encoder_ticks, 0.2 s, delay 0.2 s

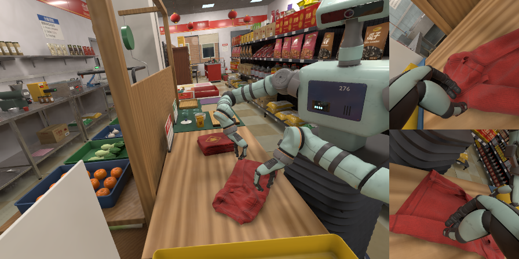R joints 41 66 -42 118 119 -87 -27, 367 -208 888, 3 -14 -99, -23 96 -14, 3, tips 13 31 105, 18 46 106, 3 48 105. L joints 57 29 -64 117 58 -108 102, 419 -8 878, 0 0 -100, -95 31 0, 17, tips 13 -24 104, 18 -54 105, 4 -53 105. Torso joints 255. Base. Camera 840 373 1333, -39 -84 -37, -89 45 -10
2511,2801,1573,3394,3404,1055,1737,3,13,31,105,18,46,106,3,48,105,2693,2378,1323,3379,2712,824,3214,17,13,-24,104,18,-54,105,4,-53,105,255,0,0,2048

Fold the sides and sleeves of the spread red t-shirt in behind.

2580,2733,1556,3319,3404,1043,1780,0,13,39,104,17,40,105,3,43,105,2695,2410,1318,3375,2697,951,3066,12,13,-27,104,18,-50,105,4,-52,105,255,0,0,2048
